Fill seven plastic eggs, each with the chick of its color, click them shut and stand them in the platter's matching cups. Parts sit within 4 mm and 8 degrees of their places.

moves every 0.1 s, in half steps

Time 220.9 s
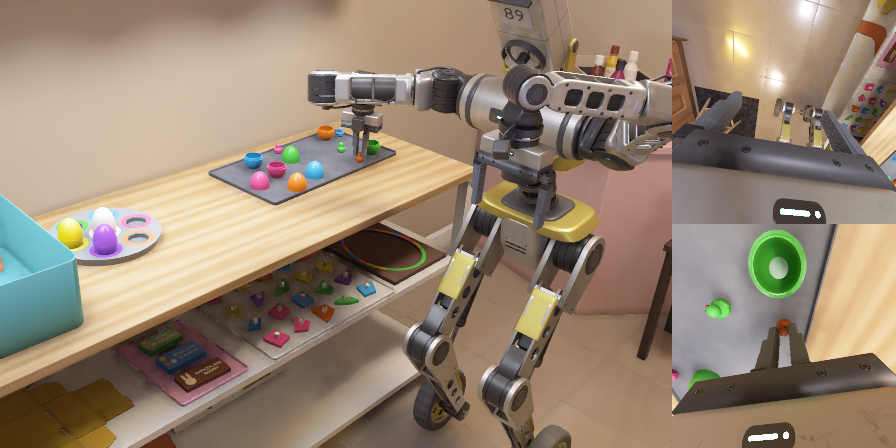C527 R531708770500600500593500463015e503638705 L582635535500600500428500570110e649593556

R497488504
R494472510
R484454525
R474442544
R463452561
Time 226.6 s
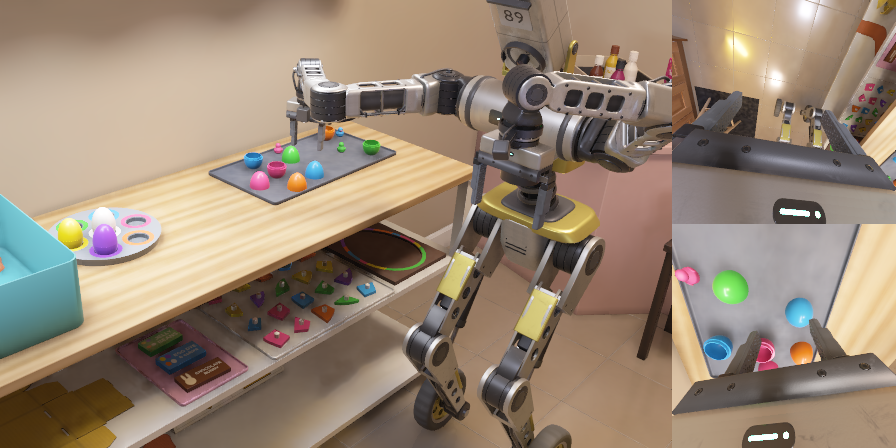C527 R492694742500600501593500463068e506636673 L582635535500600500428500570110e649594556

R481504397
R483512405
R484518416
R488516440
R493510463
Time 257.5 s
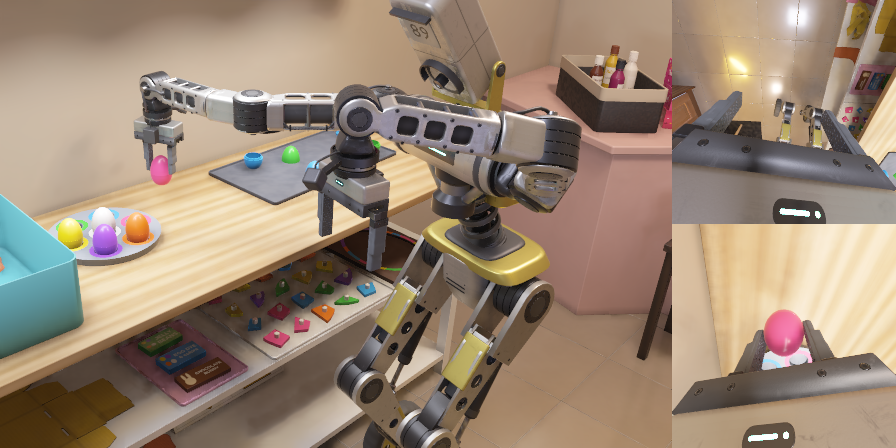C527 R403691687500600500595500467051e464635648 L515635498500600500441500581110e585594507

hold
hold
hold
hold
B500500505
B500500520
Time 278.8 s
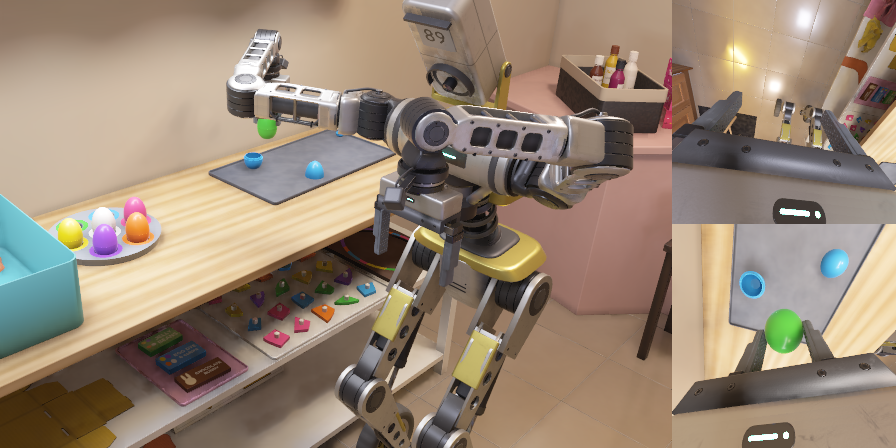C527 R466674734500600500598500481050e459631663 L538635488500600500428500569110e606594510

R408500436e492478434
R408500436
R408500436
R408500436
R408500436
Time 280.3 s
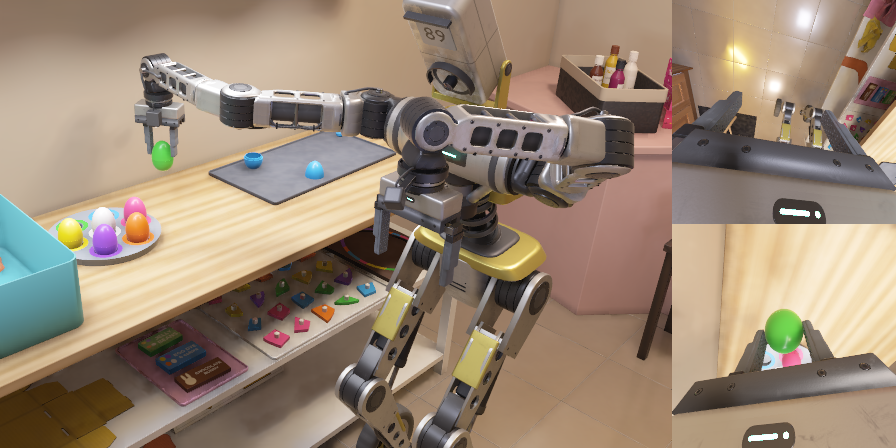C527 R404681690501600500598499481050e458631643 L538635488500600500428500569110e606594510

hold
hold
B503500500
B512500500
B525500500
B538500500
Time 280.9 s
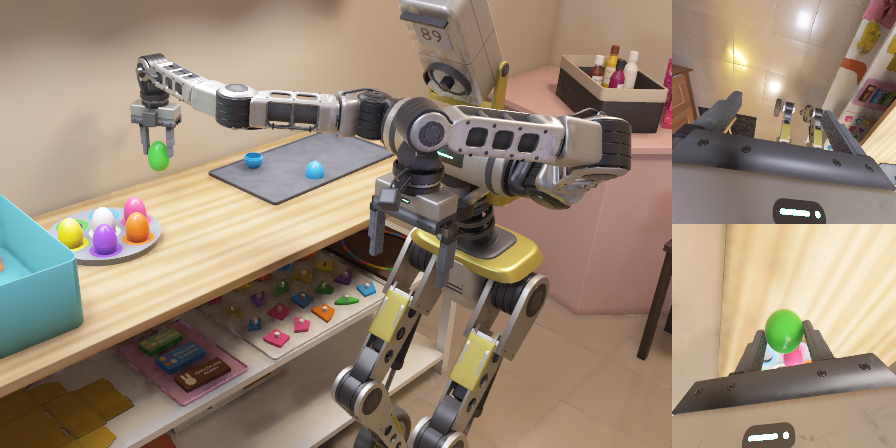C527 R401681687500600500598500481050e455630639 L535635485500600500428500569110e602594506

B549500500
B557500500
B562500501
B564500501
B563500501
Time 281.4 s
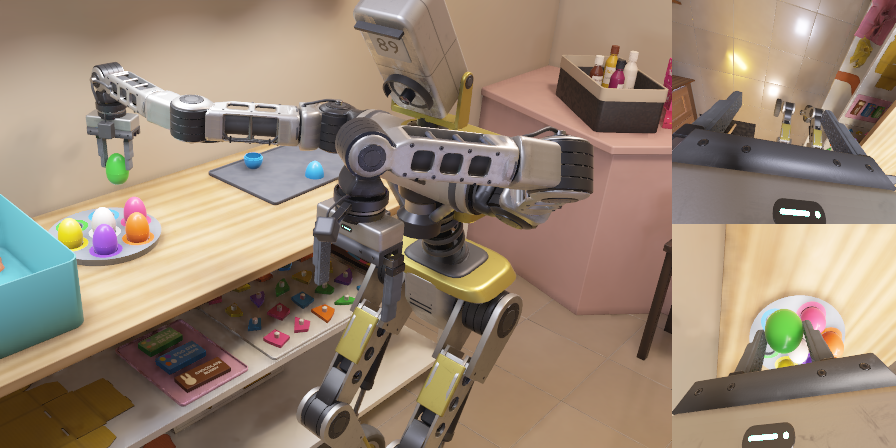C527 R382681667500600500598500481050e434631617 L516635465500600500427500569110e582594484

R500500500 B559500500
B553500500
B544500500
B533500500
B520500500
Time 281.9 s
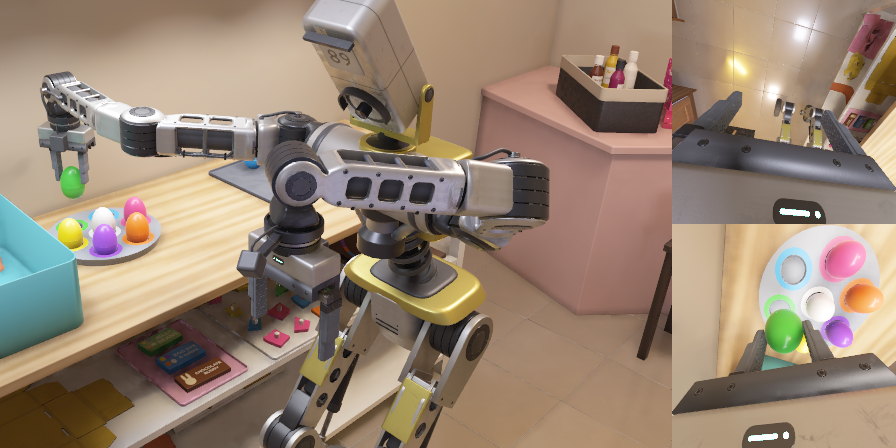C527 R361681644501600500598499481050e415631597 L496636443500600500427500569110e563594465

hold
hold
B500500500
hold
hold
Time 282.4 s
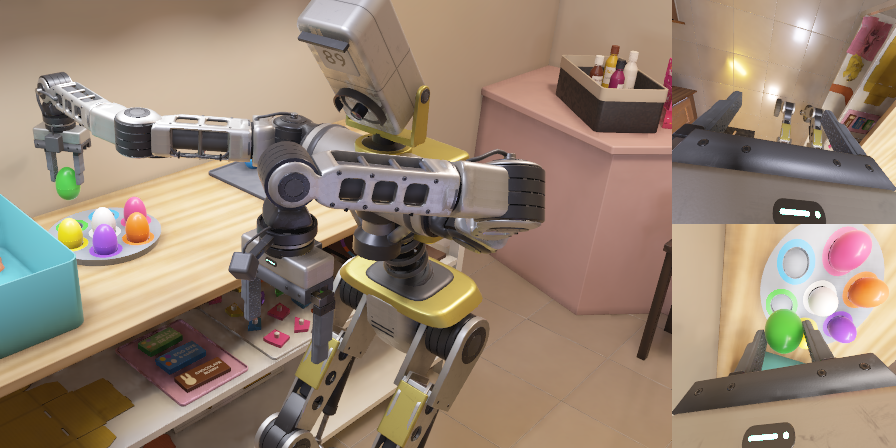C527 R360681643500600500598500481050e414631596 L494635442500600500427500569110e562594463

hold
hold
hold
R498514501
R497530504
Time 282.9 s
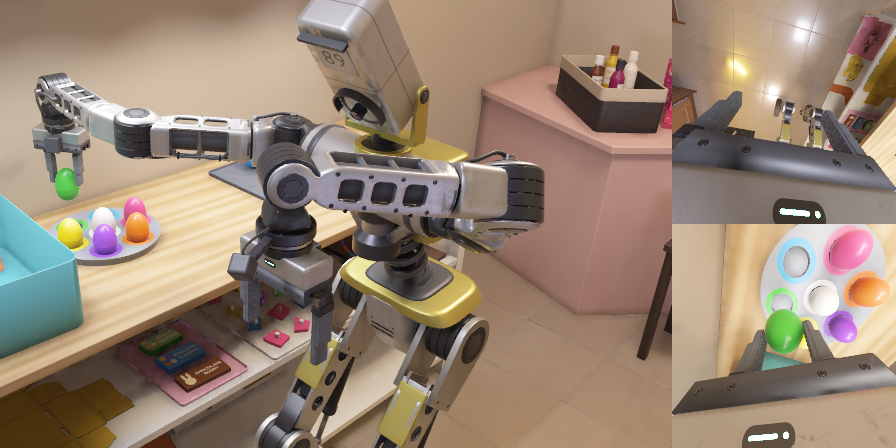C527 R360682643500600500598500481050e414631596 L494635442500600500427500569110e562594463

R496552505
R497570506
R498574505
R499566503
R499548498
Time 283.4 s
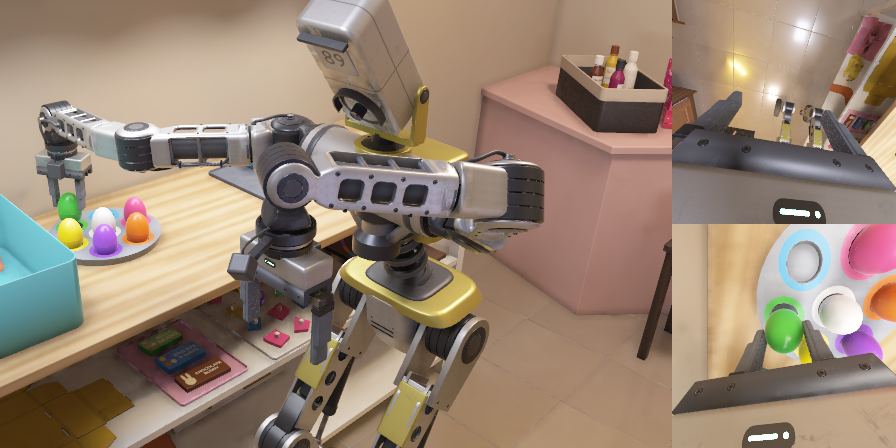C527 R359699644500600500598500481050e414639598 L494635442500600500427500569110e562594463

R500530500
R500514500
R500506500500500500513
hold
hold
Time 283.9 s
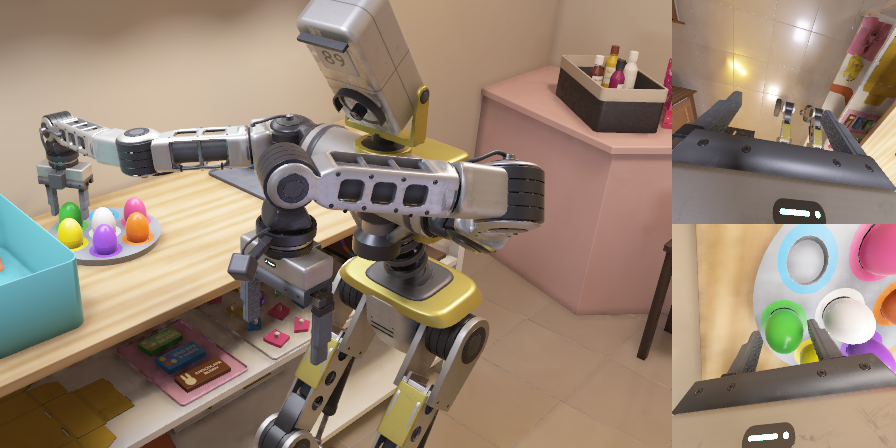C527 R359703644500600500598500481063e414642598 L494635442500600500427500569110e562594463

hold
R500498500
R500484500
R500466500
R505448504
R510442510
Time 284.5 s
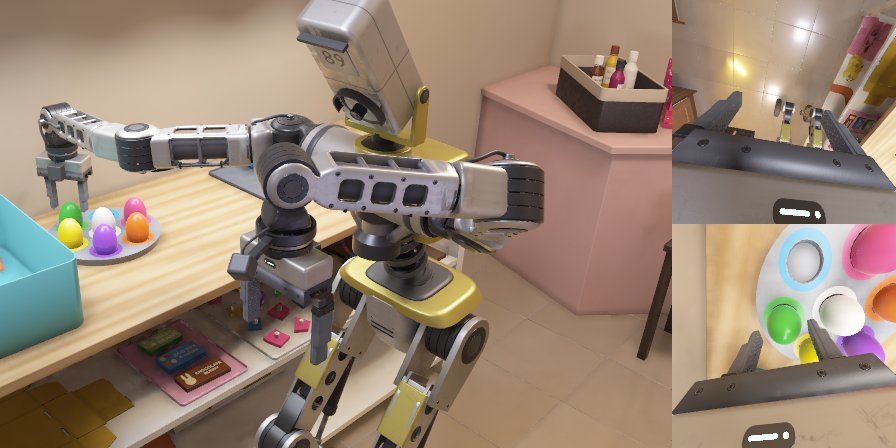C527 R359697644500600500598500481063e414638598 L494635442500600500427500569110e562594463

R524458528
R538482545
R554496566
R565500578500500500469
R573502585
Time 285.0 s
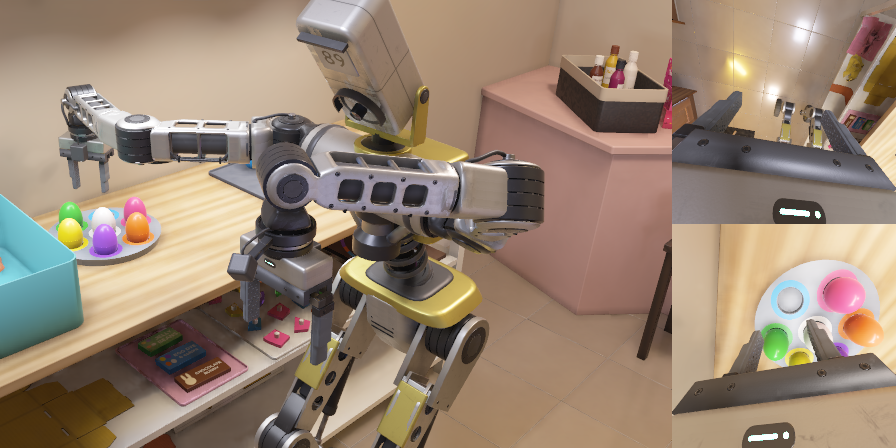C527 R371691658500600500598500481046e414635600 L494635442500600500427500569110e562594463

R573502585e500508541
R573502585
R571500585
R571500585
R573502584
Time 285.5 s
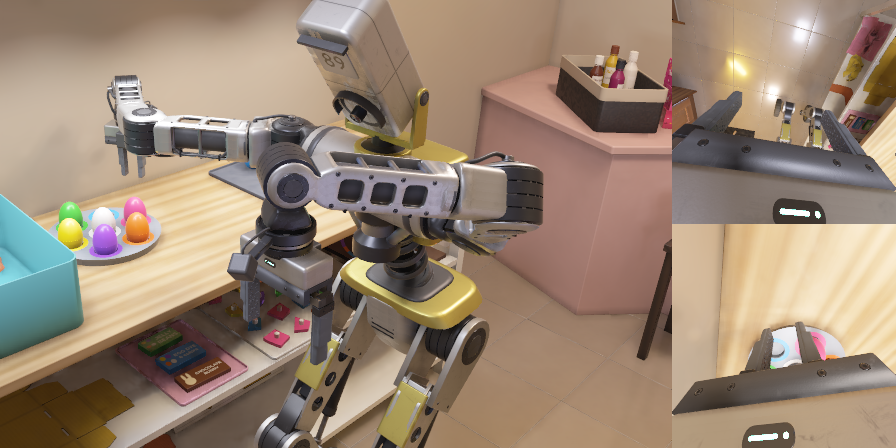C527 R388691679500600500598500481032e414636613 L494635442500600500427500569110e562594463

R573502584
R571502585
R571502585
R573504584
R573510584
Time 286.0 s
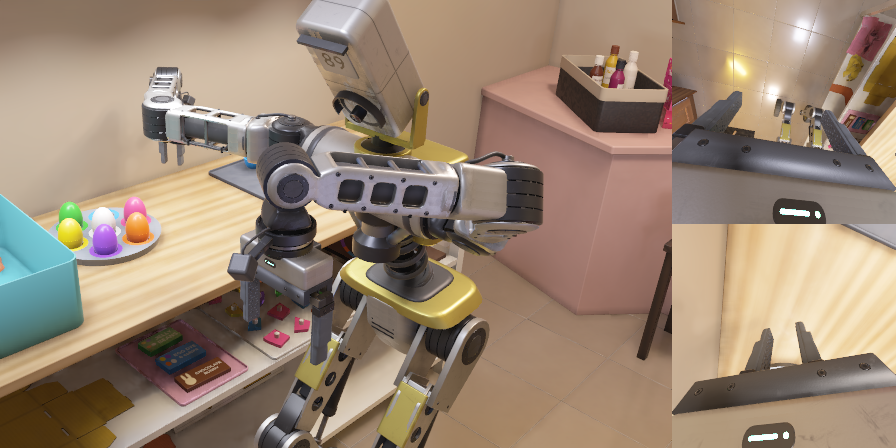C527 R410692704500600500598500481032e420635632 L494635442500600500427500569110e562594463

R570518583
R565522578
R558524569
R543518550
R525512530
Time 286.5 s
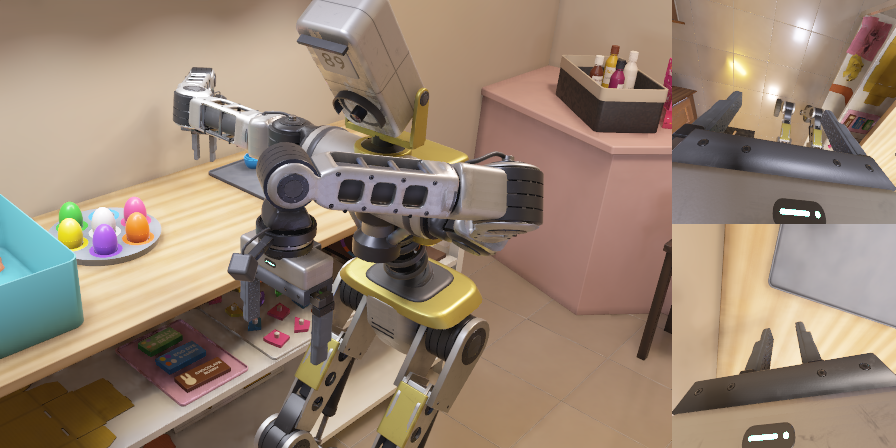C527 R425697722500600499598500481032e432635651 L494635442500600500427500569110e562594463

R512504514
hold
hold
hold
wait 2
B496500500
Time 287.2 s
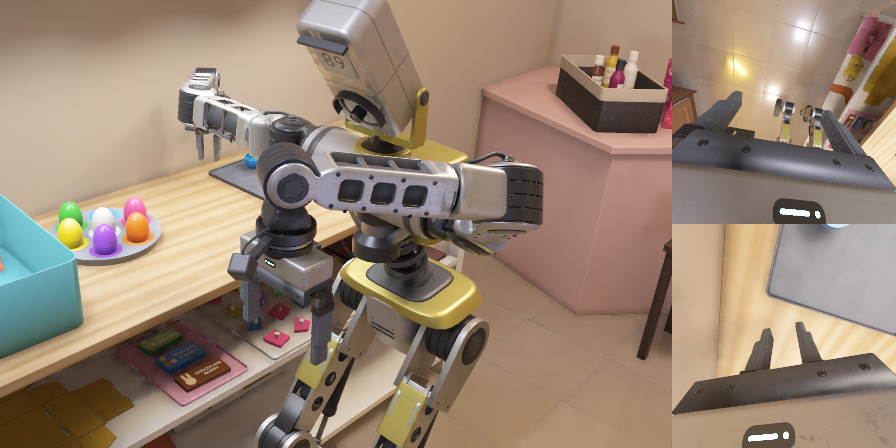C527 R427698724500600500598500481032e434635653 L494635442500600500427500569110e562594463

B489500500
B480500500
B471500500
B463500500
B456500499
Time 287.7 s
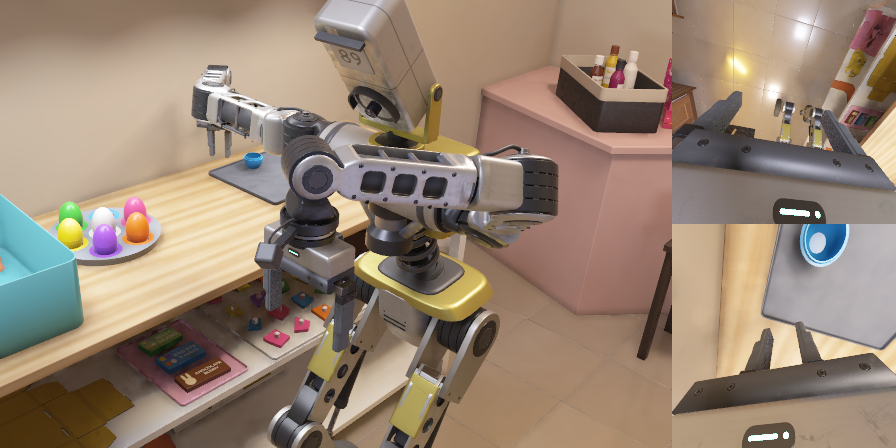C527 R435698733500600500598500481032e442635661 L502636450500600500427500569110e570594472

B450500499
B445500500
B440500500
B436500500
B432500499
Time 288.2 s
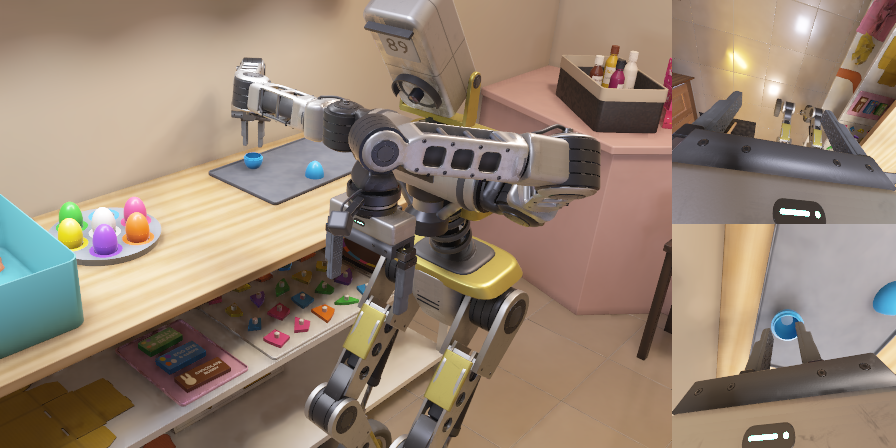C527 R454698753500600500598500481032e463635684 L521636470500600500428500569110e591594494

B430500499
B429500499
B429500500
B429500500
B431500500
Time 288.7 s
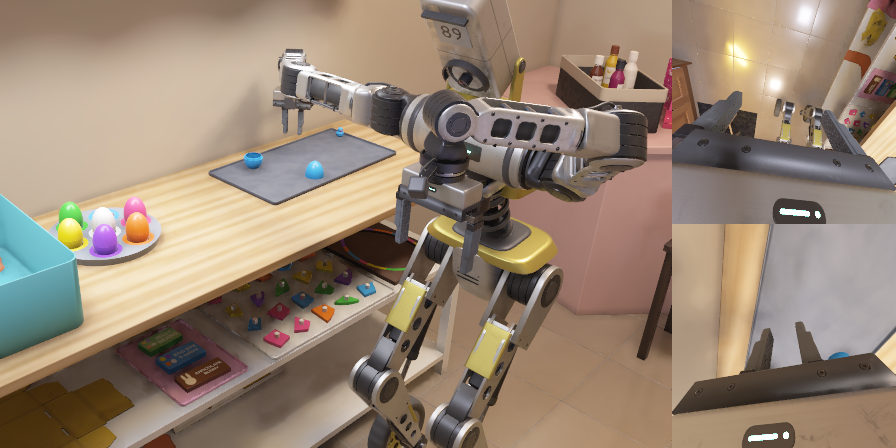C527 R481698780500600500598500481032e489635712 L547635497500600500428500569110e617594522

B434500499
B438500499
B442500500
B447500500
B454500500
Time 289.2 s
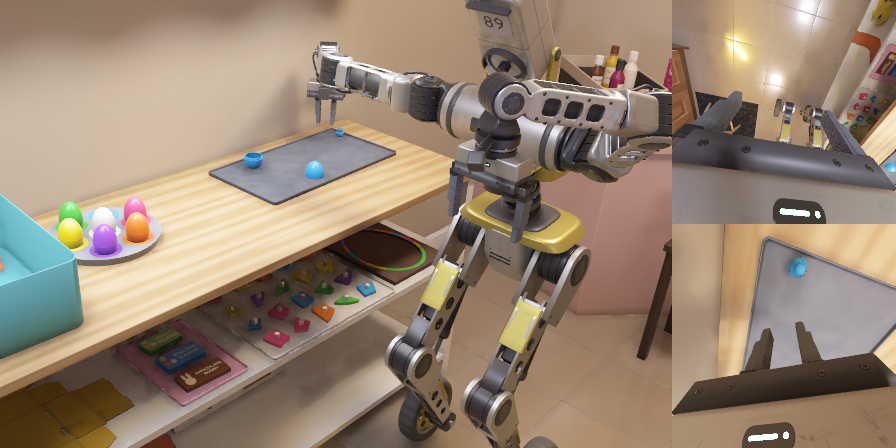C527 R506698807500600500598500481032e512635736 L572635524500600500428500569110e639594545

B461500499
B468500500
B476500500
B484500500
B492500500
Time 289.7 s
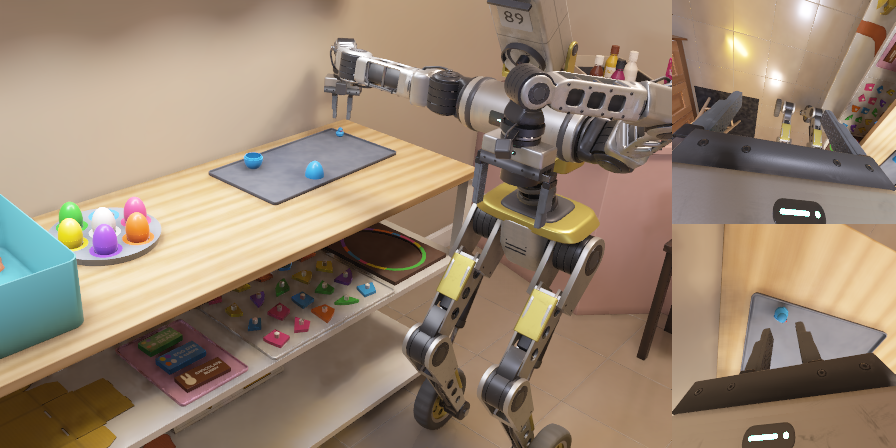C527 R517698819500600500598500481032e523635747 L583635536500600500428500569110e650594557

hold
hold
hold
hold
R497512504
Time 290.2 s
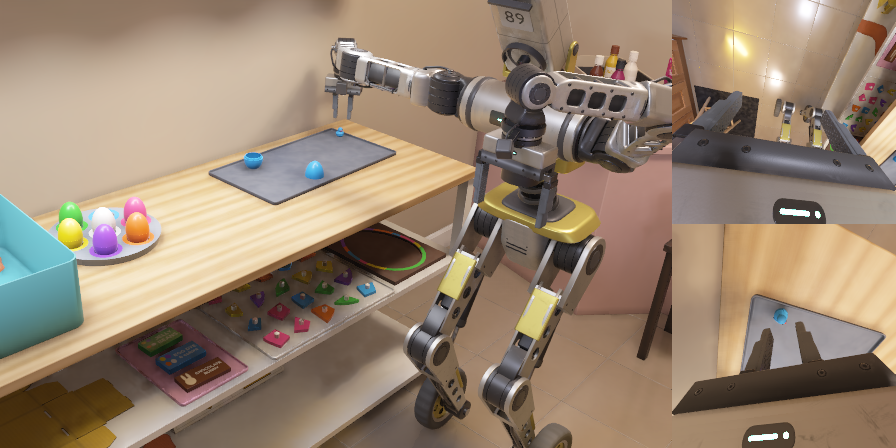C527 R517698819500600500598500481032e524635747 L583635536500600500428500569110e650594557

R494524506
R496538505
R498546501
R500538500
R500524500
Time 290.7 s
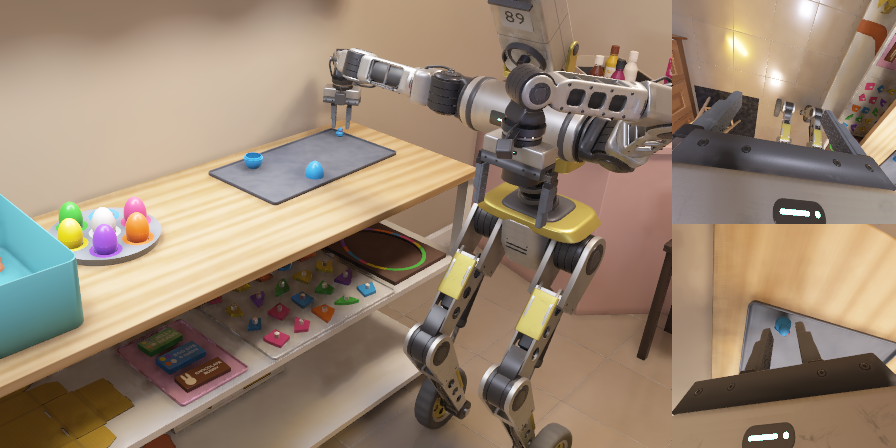C527 R517707820500600500598500481032e526636750 L583635536500600500428500569110e650594557

R500510500
hold
hold
R500500500500500500481
hold
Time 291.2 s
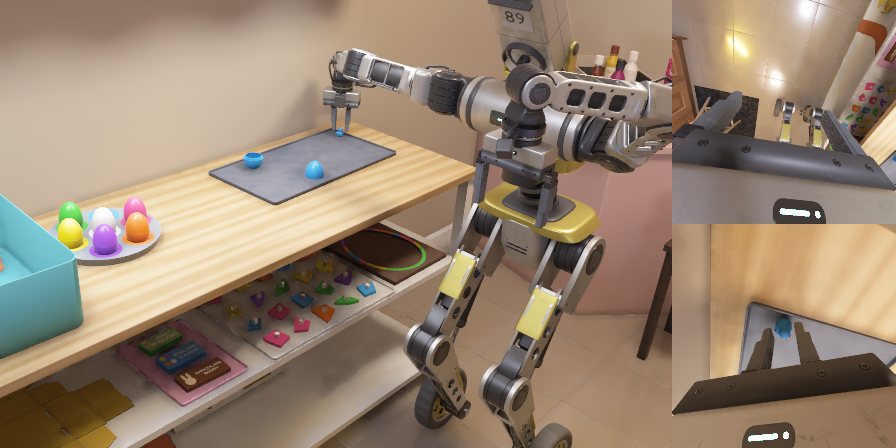C527 R516708820500600500598500481015e526636750 L583635536500600500428500569110e650594557

hold
hold
R500498500
R497484495
R491464487
R476442472
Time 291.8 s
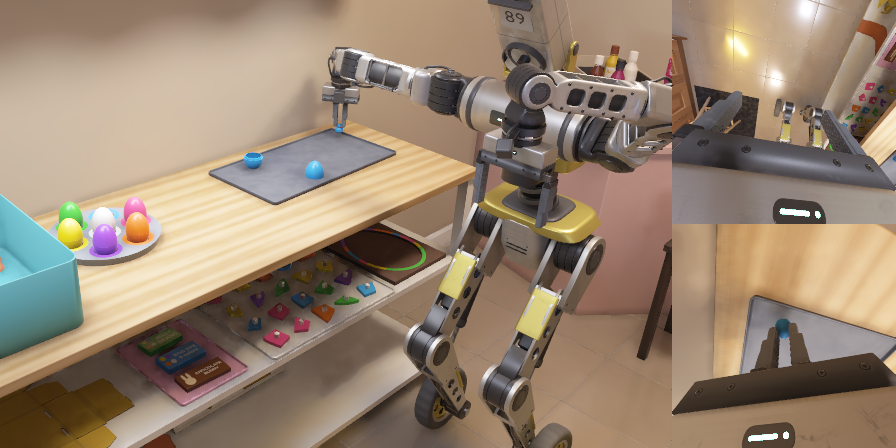C527 R516705819500600500598500481015e524636748 L583635536500600500428500569110e650594557

R460430456
R443442437
R434464424
R428484418500498500500
R427496416
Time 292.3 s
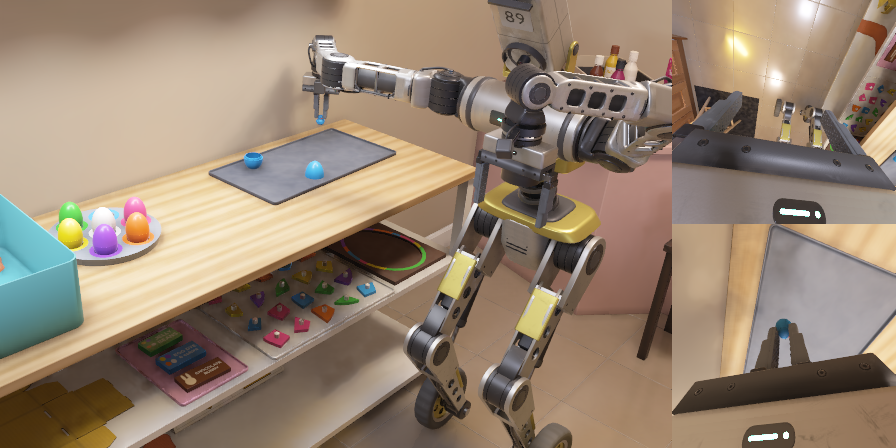C527 R499692799500600501598500482015e511634730 L583635536500600500428500569110e650594557

R427500416
R427500416497498499500e474504430
R427500416
R427500416500498500500
R428498414500498500500
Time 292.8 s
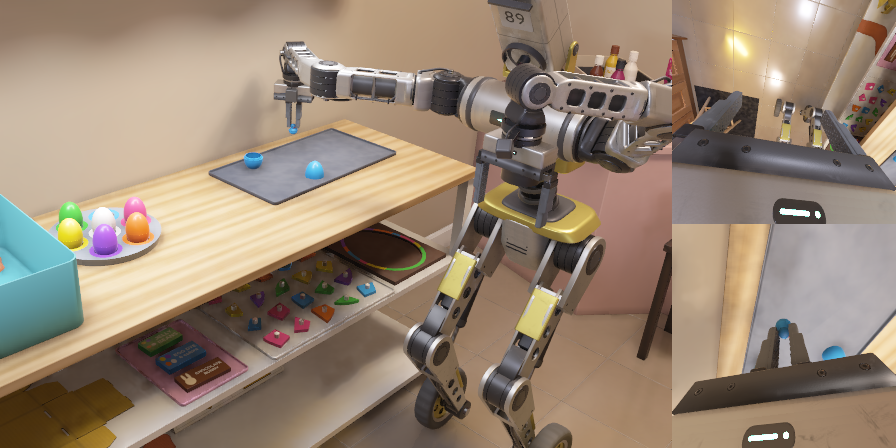C527 R481692779500600500599500483015e505635711 L583635536500600500428500569110e650594557

R428498414
R427502416
R428506418
R433510423500498500500
R440514430
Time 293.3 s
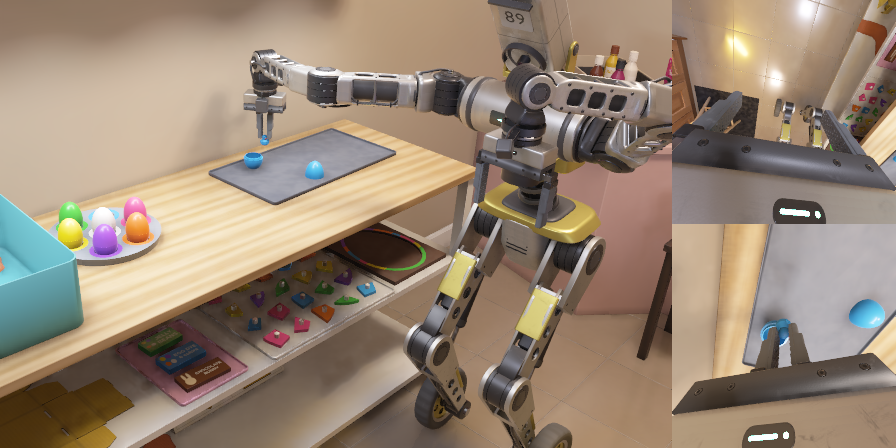C527 R461693755500600500599500484015e503635697 L583635536500600500428500569110e650594557

R455514451
R473512471
R488506486
hold
hold
hold
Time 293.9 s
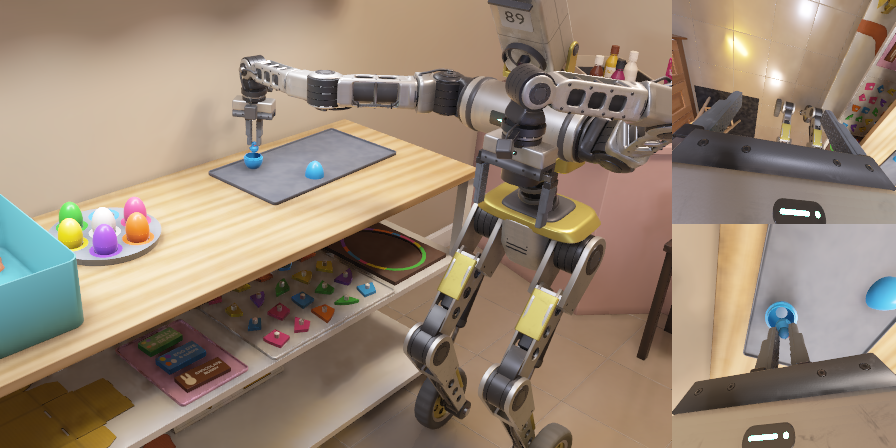C527 R455695749500600500599500484015e503636695 L583635536500600500428500569110e650594557

R497514504498500501500
R494530506
R496538505
R498538501
R500532500
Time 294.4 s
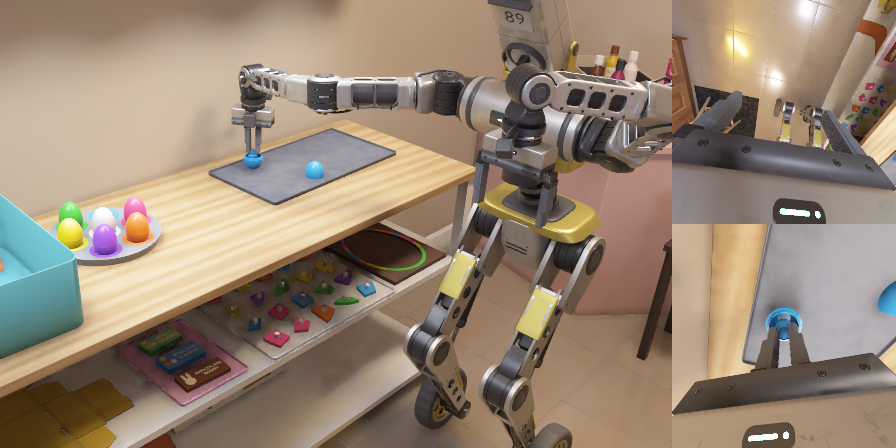C527 R455702750500600499599500484015e503639697 L583635536500600500428500569110e650594557

R500522500500500500503
R500512500
hold
hold
R500506500500500500497
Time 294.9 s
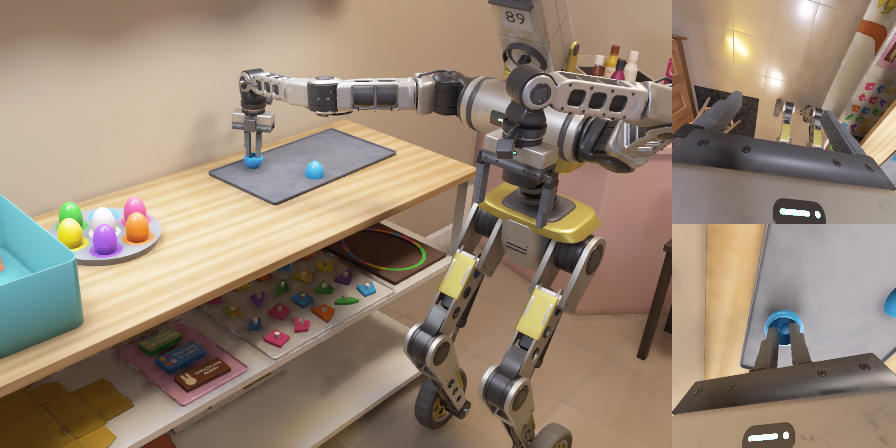C527 R455705750500600499599500484017e503640698 L583635536500600500428500569110e650594557

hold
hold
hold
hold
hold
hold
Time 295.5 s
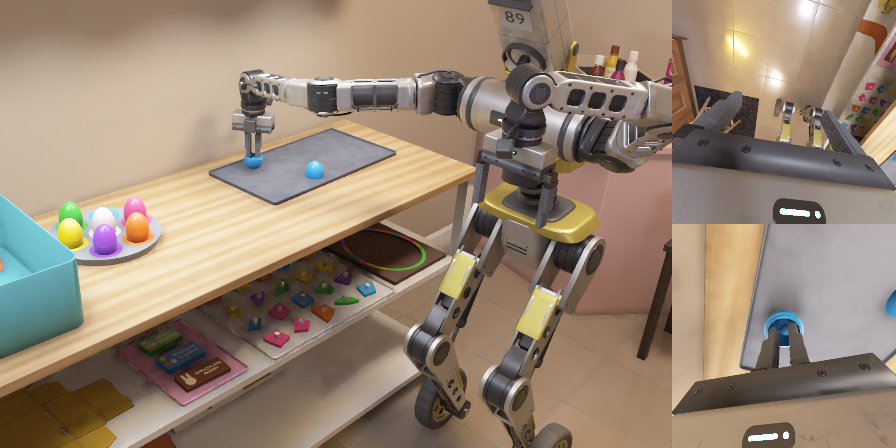C527 R455706750500600499599500484014e503641698 L583635536500600500428500569110e650594557

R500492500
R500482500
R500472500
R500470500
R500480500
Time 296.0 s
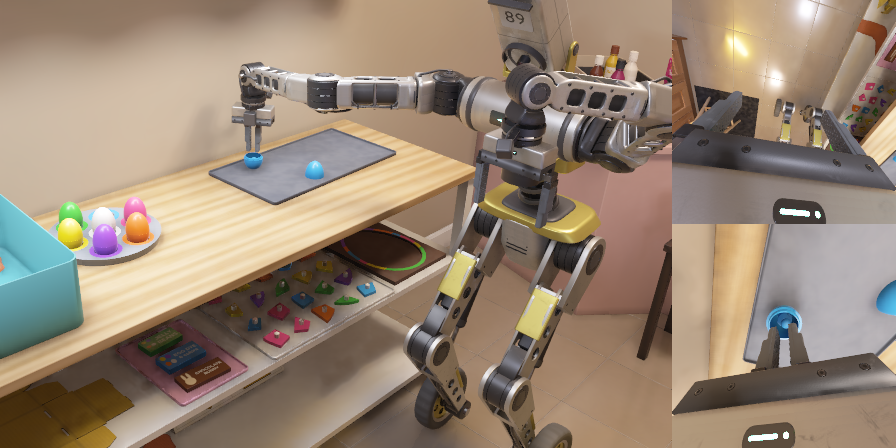C527 R455700750500600500599500484014e503638697 L583635536500600500428500569110e650594557

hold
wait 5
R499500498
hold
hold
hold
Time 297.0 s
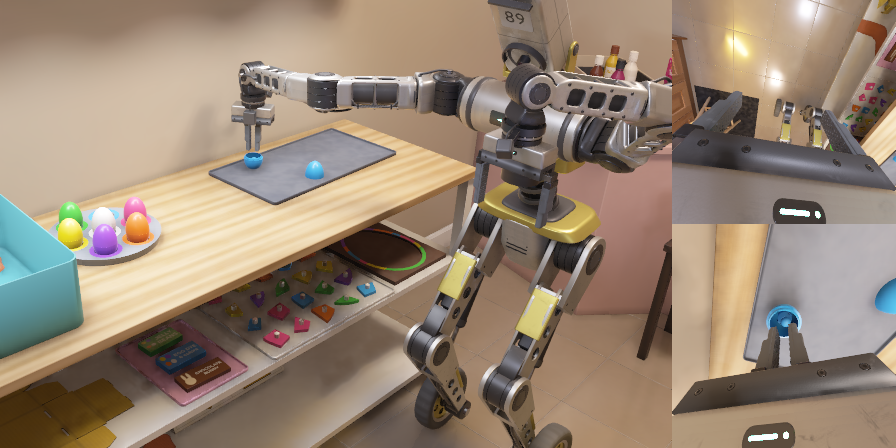C527 R454700749500600499599500484014e503638697 L583635536500600500428500569110e650594557

R511492499
R525484496502500499540
R548486492502500499540e503496451
R569496488500500500540e504502444
R586500483500500500514
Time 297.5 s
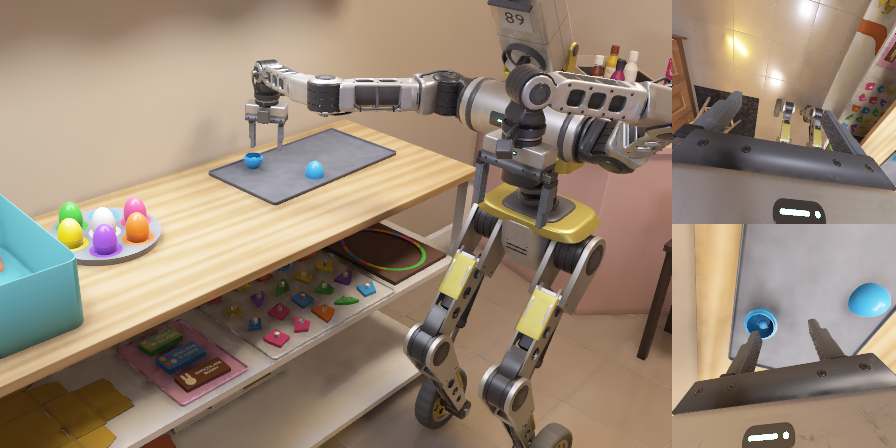C527 R464698748500600500599500484065e504637688 L583636536500600500428500569110e650595557

R597500482
R601500481
R600500482
R591500483
R580500484
